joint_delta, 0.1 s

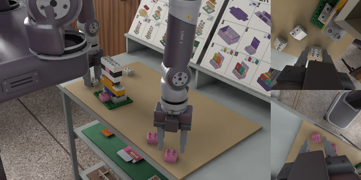R joints 28 34 63 87 0 -4 112, 291 -311 57, 0 0 -100, -64 77 0, 48. L joints 1 34 77 62 0 7 -76, 351 193 29, 0 0 -100, -97 -26 0, 48. Torso joints 832. Base. Camera -222 -811 639, 53 68 -50, 79 -62 -1

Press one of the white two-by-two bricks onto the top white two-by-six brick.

R500500500500501500499500 L500502499499499500501460 B500500500
